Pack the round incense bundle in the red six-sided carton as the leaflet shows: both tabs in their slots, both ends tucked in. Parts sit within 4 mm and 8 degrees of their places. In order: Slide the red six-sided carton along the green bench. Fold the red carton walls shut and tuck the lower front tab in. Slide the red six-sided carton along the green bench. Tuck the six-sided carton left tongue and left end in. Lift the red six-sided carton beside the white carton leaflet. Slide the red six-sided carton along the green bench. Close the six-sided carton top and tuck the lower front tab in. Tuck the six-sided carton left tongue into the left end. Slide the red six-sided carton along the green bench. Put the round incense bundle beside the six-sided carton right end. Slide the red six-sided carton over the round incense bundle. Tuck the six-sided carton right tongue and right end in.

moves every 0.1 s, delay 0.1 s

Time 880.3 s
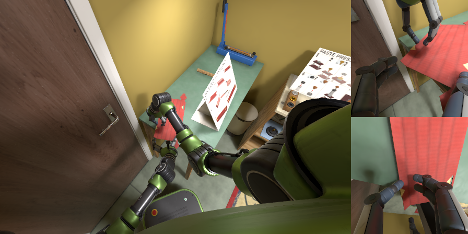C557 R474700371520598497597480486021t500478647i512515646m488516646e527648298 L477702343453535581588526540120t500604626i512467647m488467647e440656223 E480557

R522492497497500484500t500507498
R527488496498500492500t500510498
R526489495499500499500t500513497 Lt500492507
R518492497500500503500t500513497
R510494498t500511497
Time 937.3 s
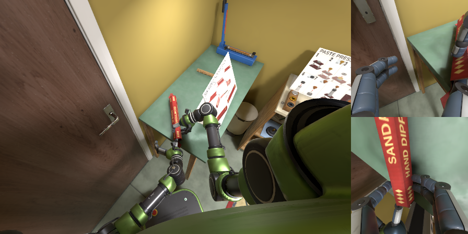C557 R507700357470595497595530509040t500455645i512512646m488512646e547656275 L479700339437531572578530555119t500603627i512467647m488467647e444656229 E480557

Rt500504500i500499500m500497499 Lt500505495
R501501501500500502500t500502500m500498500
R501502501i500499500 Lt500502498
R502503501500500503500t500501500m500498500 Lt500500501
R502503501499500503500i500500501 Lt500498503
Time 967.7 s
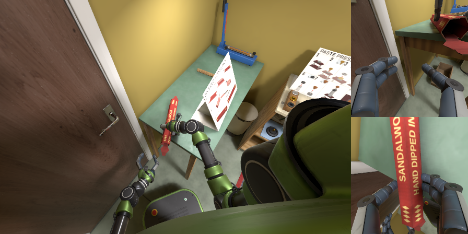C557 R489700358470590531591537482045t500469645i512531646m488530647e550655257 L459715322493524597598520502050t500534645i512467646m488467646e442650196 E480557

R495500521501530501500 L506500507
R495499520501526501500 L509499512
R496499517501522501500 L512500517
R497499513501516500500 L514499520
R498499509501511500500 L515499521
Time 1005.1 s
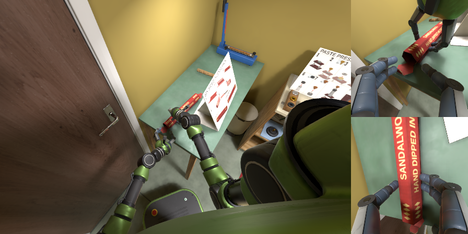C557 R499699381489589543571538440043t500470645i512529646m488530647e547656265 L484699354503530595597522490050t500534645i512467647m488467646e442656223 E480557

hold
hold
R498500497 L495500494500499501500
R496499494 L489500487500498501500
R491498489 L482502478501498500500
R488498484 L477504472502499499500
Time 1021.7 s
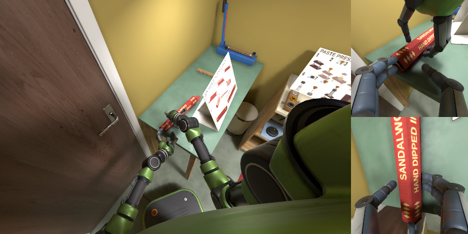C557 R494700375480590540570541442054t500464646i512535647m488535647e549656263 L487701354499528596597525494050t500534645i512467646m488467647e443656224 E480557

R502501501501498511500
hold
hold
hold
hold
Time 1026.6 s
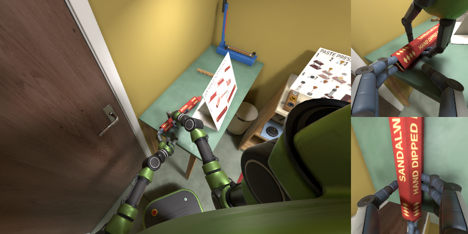C557 R494700375471587539567548443042t500470645i512529646m488529647e549656262 L487701354499528596597525494050t500534645i512467647m488467647e442656224 E480557

R501501499503500504500 L500503499
L500500499
R500500500500500500500i500485496 L499497499
L498495500
L496495501i500505500
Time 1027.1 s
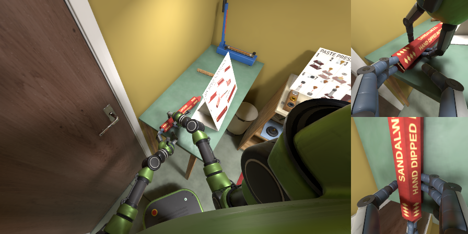C557 R495700375468585541565552444042t500470645i512529646m488528646e549656260 L487701354499528596597525494048t500534645i512470647m488467647e442656224 E480557

R499499500500500499500 L495494503i500502500
hold
Li500497500
R500500499 Li500494500
hold
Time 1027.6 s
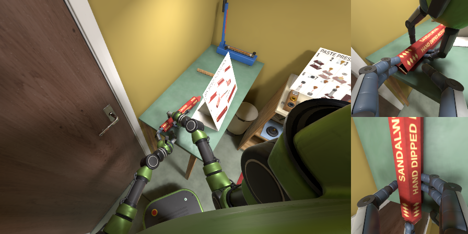C557 R494700375469586541565551444042t500470645i512529646m488528646e549656260 L485699355499529596597524494048t500534645i512472647m488467647e442656223 E480557

Li500496500
hold
hold
Lm500500499
hold
R500499498
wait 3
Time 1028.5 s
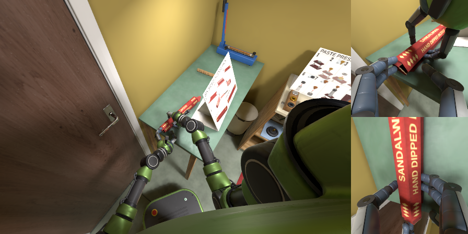C557 R495700375469586541565551444042t500470645i512529646m488528646e549656260 L485699355499529596597524494050t500534645i512467647m488467646e442656223 E480557

Rt500510498i500492498m500493498 L499499498499504499500
Rt500499500i500499500m500499500 L498499496497509497500m500501501
Rt500498500i500501500m500501500 L496498494496515495500
Rt500498500i500503500m500502500 L496498492495519494500
Rt500497500i500504500m500504500 L495497492495522493500
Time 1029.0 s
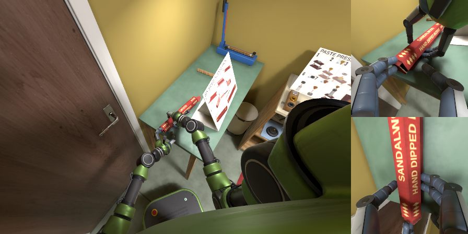C557 R494700375469586541565551444046t500467645i512530646m488530646e549656259 L485699354510532594596520483050t500534645i512467647m488467647e443656223 E480557

L495496492494523493500
R498500497m500504500 L494496492494523493500
R495500494i500502500 L494497493494522493500
R491500489500499500500t500499500 L494499494495520494500
R487499486 L495499495496517495500
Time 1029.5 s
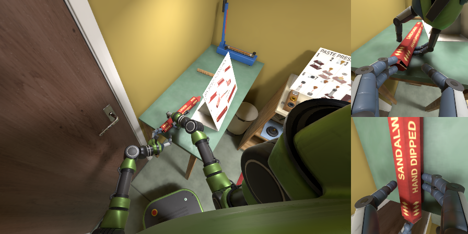C557 R494700374469586541565551444052t500465645i512534646m488534646e549656259 L483698350542537583587508452050t500534645i512467647m488467647e444656228 E480557

R485499483500499501500 L497501497
R484499481501499501500 L499503498498505498500
R484499481 L501503500
R485499482 L502502501
R488499487 L503502501
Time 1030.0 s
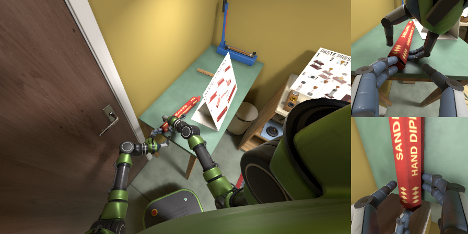C557 R488700367468585541566551445053t500464645i512535646m488535646e552655256 L483699350553537576581503442050t500534645i512467646m488467647e443656234 E480557

R491500490 L502503502
L502505501
R498500497500499500500 L501506500
L501506499
L501506499
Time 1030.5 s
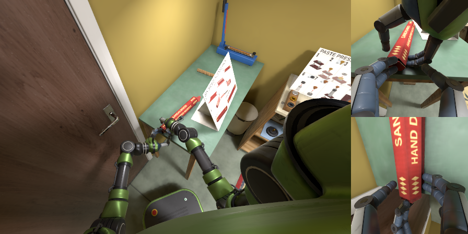C557 R485700364467585541566552445053t500464645i512535646m488535646e553655255 L483699351553537576581504442050t500534645i512467646m488467647e443656235 E480557

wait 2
Li500499501
hold
R500499501 Li500499502
R501499501
hold
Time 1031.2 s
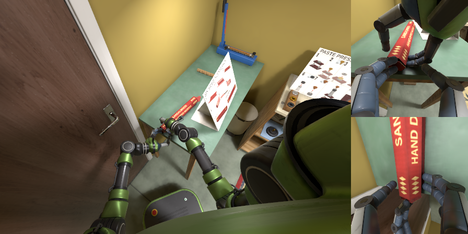C557 R485700364467585541566552446053t500464645i512535646m488535646e553655255 L483699351553536577581505442050t500534645i512467646m488467647e443655236 E480557

hold
R500500500
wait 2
Rt500508500i500492500m500492500
Rt500502500i500499500m500498500
Rt500510498i500493499m500492499
R500500500t500517495i500486497m500487497
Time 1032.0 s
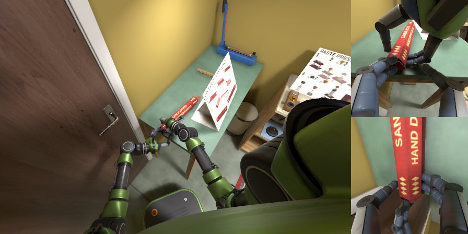C557 R485700365467585541566552446046t500468645i512532646m488531646e553655255 L483699351553536577581505442050t500534645i512467647m488467647e443656235 E480557

Rt500524492i500481495m500481495
Rt500522493
Rt500523493i500480495m500481495 Li500498500
hold
hold
hold
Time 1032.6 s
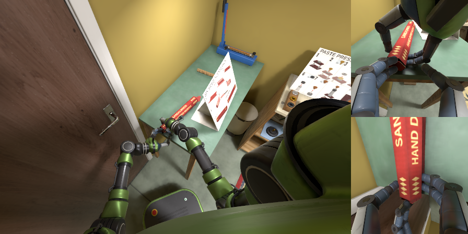C557 R485700365467585541566551445041t500471644i512530646m488529646e553655255 L483699351553536577581505442050t500534645i512467646m488467647e443656235 E480557

hold
Li500498501
R501500499501500501500
R502500499501499502500
R502500498502499503500
R502500498503498504500
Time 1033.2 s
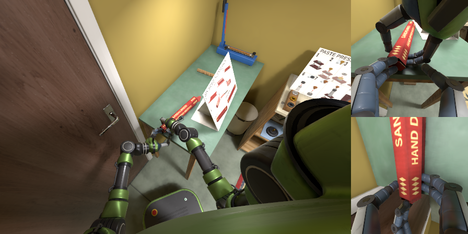C557 R485700365466585541566553446041t500471644i512530646m488529646e553655255 L483699351553536577581505442050t500534645i512467646m488467647e443656235 E480557

R502500498 Li500498502
hold
Li500497502
Li500496501
hold
hold
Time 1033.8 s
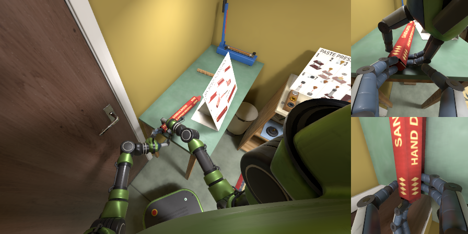C557 R485700364463583542565556448041t500470645i512529646m488528646e553655254 L483699351553536577581505442049t500534645i512468647m488467647e443656235 E480557

R502500499500499500500 Li500495501
R502500499499499499500 L500506500
L499506501
R502500498499499499500
R502500498500498499500 Li500494501
hold
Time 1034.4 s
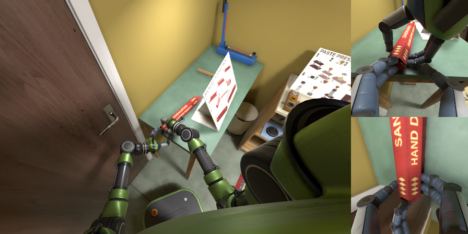C557 R485700364464584541566554448041t500470645i512529646m488528646e553655254 L483699351553536577581505442049t500534645i512469646m488467647e444655236 E480557

hold
Li500493502
Li500492502
hold
Li500491502
hold
Li500491502
R502501498501499501500 L500505501i500490502
R502502498i500483496m500484496
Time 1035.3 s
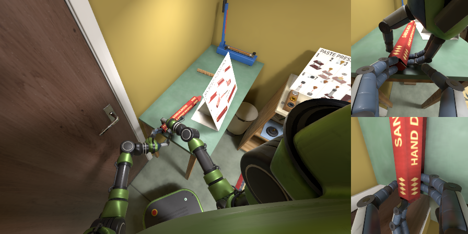C557 R485700364464584541566554448041t500469645i512528646m488527646e553655254 L483699351553536577581505442049t500534645i512469646m488467647e444655236 E480557

R503502498501499501500 L500505502
R503502498501499501500
Li500489502
R502502498
Li500488502
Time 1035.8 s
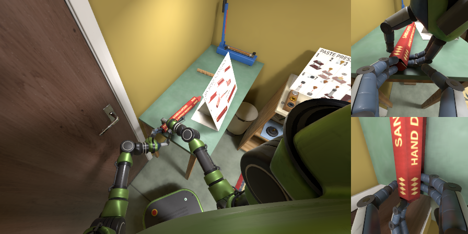C557 R486701364462583542565556449041t500469645i512528646m488527646e553655253 L483699351553536576581505441049t500534645i512469646m488467647e443655236 E480557

hold
Li500487502
hold
Li500487501
hold
R501501498499499498500
R501500498498499497500
R501499498497499495500 L501506500
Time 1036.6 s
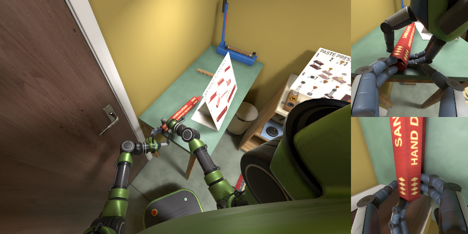C557 R486701364463583542566555449041t500469645i512528646m488527646e553655254 L483699351553536576581505441050t500534645i512466647m488467647e443655236 E480557

R501499499497499495500
R501499499496499494500
R501499499496499495500
R502499499497499496500 Li500491501
R502500498 Li500492501
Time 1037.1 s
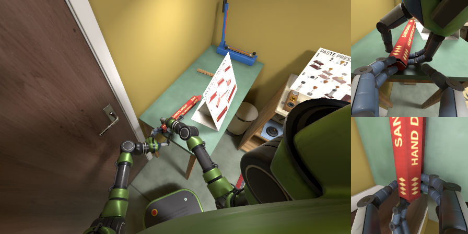C557 R485700364467587538569549447041t500469645i512529646m488527647e552655256 L483699351553536577581505442051t500534645i512464647m488467647e444655236 E480557

Li500493502
Li500494502
Li500495502
hold
Li500496501
Li500496501
R502501498500500500500 Li500497501
R502501499501500502500
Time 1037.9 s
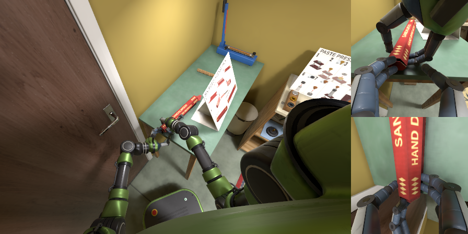C557 R485700364468587537569548447041t500470645i512529646m488527647e552655256 L483699351553536577581505442051t500534645i512464647m488467647e444655236 E480557

R501501499503500503500 L501505500i500497501
R501501499503501504500 L501504499i500498501
R500501500503501503500 L501502499
R500501500 L500499499i500498501
L500497498
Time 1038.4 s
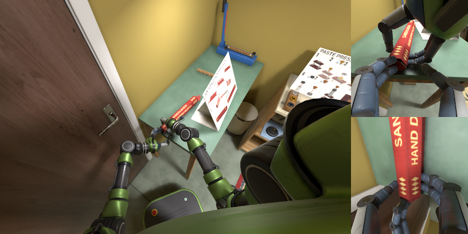C557 R485700364465584541566553447041t500470645i512529646m488528647e553655254 L483699351553537577581505442051t500534645i512465647m488467647e443655236 E480557

L501496497i500499500
L502495496
L503496495i500501500
L503498495i500502499
L503499496
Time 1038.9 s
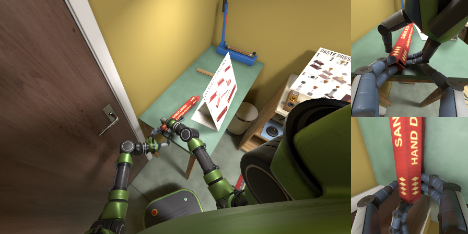C557 R485700364465584541566554448041t500470645i512529646m488528647e553655254 L484698350553538576581503442051t500534645i512465647m488467647e443656234 E480557

Li500502499
Li500501500
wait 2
Rt500527491i500480494m500481494 L502500497
Rt500527490m500480493 L504501495
L505502494
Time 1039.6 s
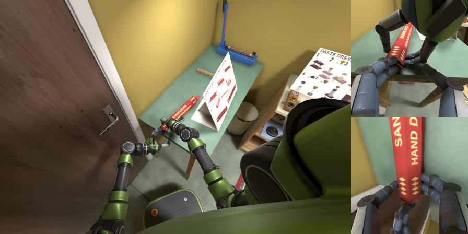C557 R485700364465584541566554448041t500470645i512529646m488528647e553655254 L484698349553538576581503442050t500534645i512467647m488467647e443656233 E480557

Ri500479493 L504502495
L503503496
L502503498
hold
L502501501
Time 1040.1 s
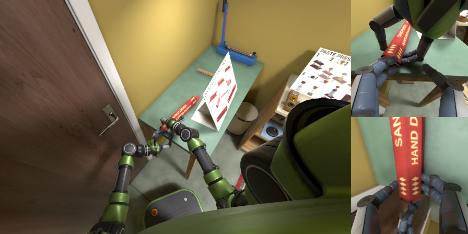C557 R485700364465584541566554448041t500471644i512529646m488528646e553655254 L486699347553537576581503442050t500534645i512467647m488467647e444656232 E480557

L502502501
L502504502
L501505501
L501506501
Li500497501m500499500
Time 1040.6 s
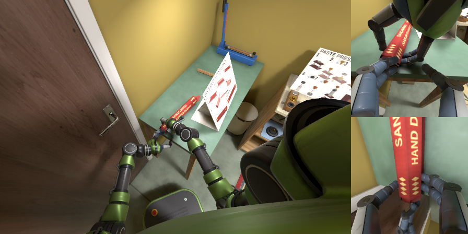C557 R485700364465584541566554448041t500471644i512529646m488528646e553655254 L486700348553537576581504442049t500534645i512470646m488467647e444656233 E480557

Li500496501
Li500494501
hold
Li500492502
Li500491502
Li500490502
hold
L499501501i500489502
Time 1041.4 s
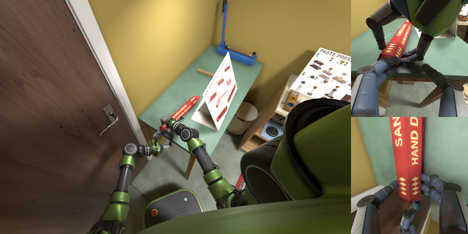C557 R485700364465584541566554448041t500471644i512529646m488528646e553655254 L486700348553537576581504442048t500534645i512471646m488467647e444656233 E480557

L499498499
L498495498i500488501
L497493499
L495493501i500489500
L494496503
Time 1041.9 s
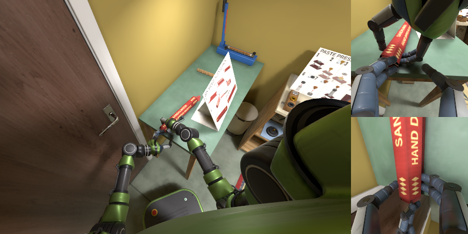C557 R485700364465584541566554447041t500471644i512529646m488528646e553655254 L486699347553538576581504442051t500534645i512465647m488467647e444656232 E480557

L494499503i500495500
L496502503i500504500
L499503502i500508500
L501503501i500509500
L502503501i500508499
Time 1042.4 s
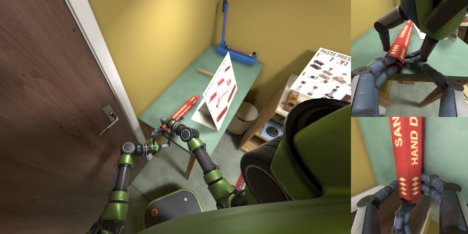C557 R485700364465584541566554448041t500471644i512529646m488528646e553655254 L484699349553537576581503442053t500534645i512462647m488467647e444656233 E480557

L503504500i500508499
L503505500i500508499
L502507499i500508499
L502508499499501500500i500509499
R501499499499499499500
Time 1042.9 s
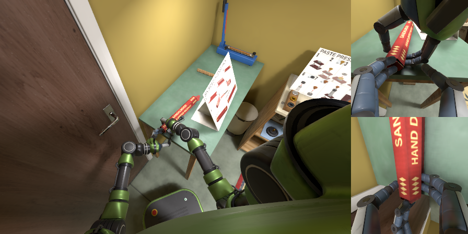C557 R485700364465584541566554448041t500471644i512529646m488528646e553655254 L485699350553536577581504442052t500534645i512464646m488467647e444656234 E480557

R502499498498499497500 L502507497i500509499
R502499498497499496500
R502499498497499496500 Li500509500
R502499499496499496500
R501499499497499496500t500525492i500477493m500478493
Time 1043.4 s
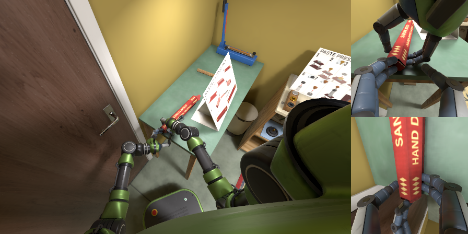C557 R486700364467586539569550447041t500471644i512530646m488529646e552655255 L485699350553536577581505442050t500534645i512467646m488467647e444656235 E480557

hold
R501500499
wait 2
R502500498499499499500 L501506498i500505501
R502500498499498499500 L500506499
R503500497 L499507500
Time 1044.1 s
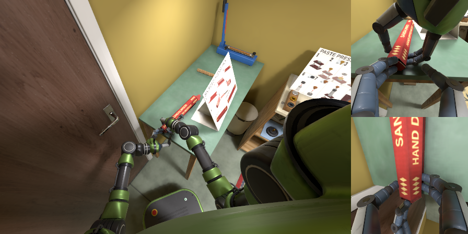C557 R486700364469588537570547447041t500471644i512530646m488529646e552655256 L485699350553536577581505442050t500534645i512468646m488467647e444656235 E480557

R503500497499498499500 L499507501i500503501
R502500497498498498500 Li500501501
R502500498 L500507500i500499501
R502500498498499498500 Li500496502
Li500495502
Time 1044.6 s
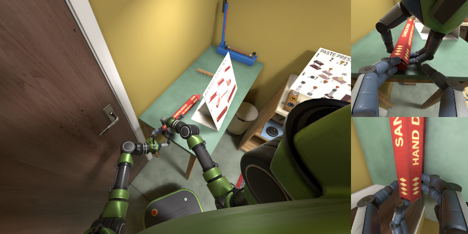C557 R486700364469588536572547448041t500471644i512530646m488529646e552655256 L484699351553536577581505442047t500534645i512474646m488467647e444656235 E480557

Li500493502
Li500491502
Li500490502
Li500489502
Li500488502
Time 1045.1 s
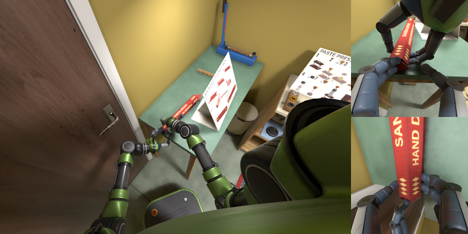C557 R486700364469588535572546448041t500471644i512529646m488528646e552655256 L484699351553536577581505441047t500534645i512473646m488467647e444655236 E480557

Li500487502
R502501498500499500500 Li500487502
R502502498501499502500 Li500486503
R503503498503499503500 Li500486503
R503503497503500505500 Li500485503
R503504497504500505500 Li500484502
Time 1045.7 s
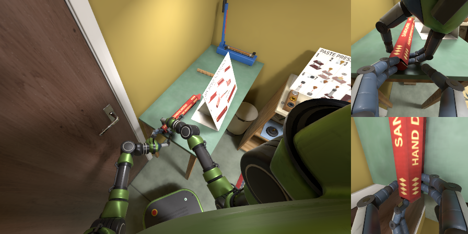C557 R486700364467587537571549449041t500470644i512529646m488528646e552655256 L484699351553536577581505441048t500534645i512471646m488467647e443656236 E480557

R503504497504500505500 Li500483502
R502504498503500504500i500480494m500481494
Li500483502
hold
Li500484502
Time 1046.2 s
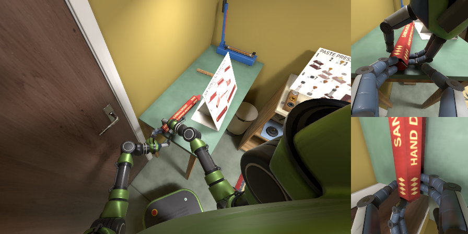C557 R487700364461583541567556451041t500469645i512528646m488527646e553655253 L484699351553536577581505441050t500534645i512468646m488467647e443656236 E480557

hold
hold
L500505501
R500501499 L500503500
L500500499497501498500
R500501499501500500500 L499497498496503498500i500489501
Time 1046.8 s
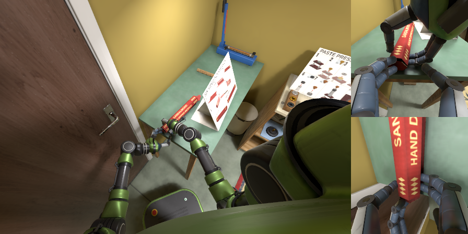C557 R487700364461583541567556451041t500469645i512528646m488527646e553655253 L484699351553536576581505441052t500534645i512463647m488467647e443656236 E480557

L498495498496505497500i500493501
L498494499497507497500i500497501
L499493499498507497500i500502500
R500500499 L500494500498507498500i500508499
L501495500498506498500i500510498
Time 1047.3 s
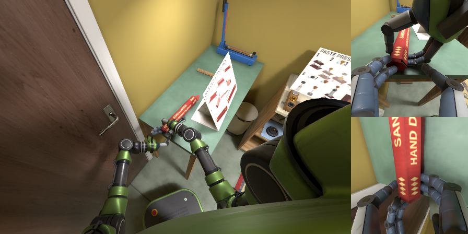C557 R487700363461582541567556451041t500469645i512528646m488527646e553655252 L483698350559537571577500436056t500534645i512455649m488467647e443655238 E480557

L502496502499505499500i500509499
hold
L503497503m500501500
L503498503
L504498503
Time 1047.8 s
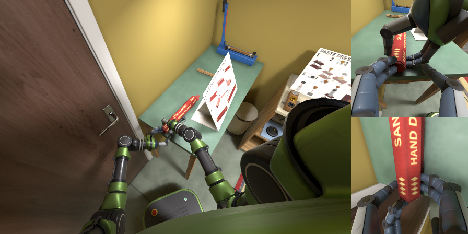C557 R487700363461582541567556451041t500469645i512528646m488527646e553655252 L484697350564538567573498431051t500534645i512466647m488467647e443655241 E480557

hold
hold
hold
L500499499
L499500497
L499502496
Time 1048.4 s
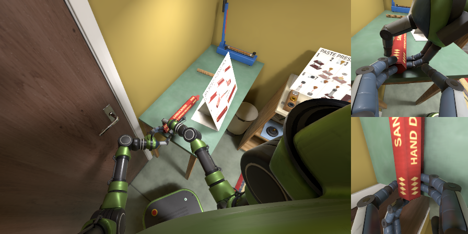C557 R487700363461582542567556451041t500469645i512528646m488527646e553655252 L484696351564538567573498432050t500534645i512467647m488467646e443655242 E480557

L499504496
L500505496
L500504497
L500503498
L499503497i500501499
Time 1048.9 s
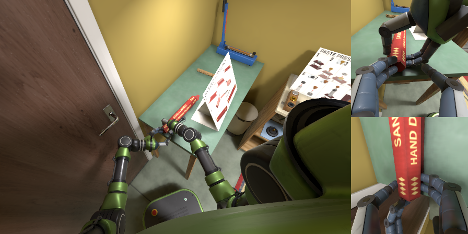C557 R487700363461582541567556451041t500469645i512528646m488527646e553655252 L484697350564537567573499431050t500534645i512466647m488467647e443655241 E480557

hold
L498503497
hold
hold
hold
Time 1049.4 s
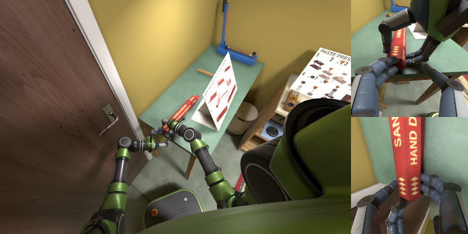C557 R487700363461582541567556451041t500469645i512528646m488527646e553655252 L484698349564537567573499431050t500534645i512467646m488467647e442655241 E480557

hold
L500498499i500500501
L500496500
L501495501
Rt500528490m500482495 L501495502
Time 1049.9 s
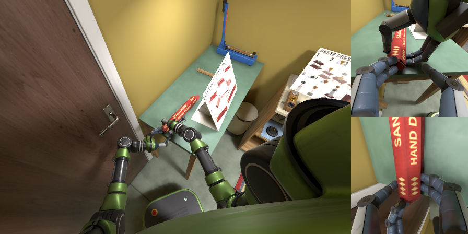C557 R487700363461582541567556451041t500469645i512528646m488527646e553655252 L483698349564538567573498431050t500534645i512467647m488467647e442655241 E480557

L501496501
Lm500499500
hold
hold
hold
L501498501
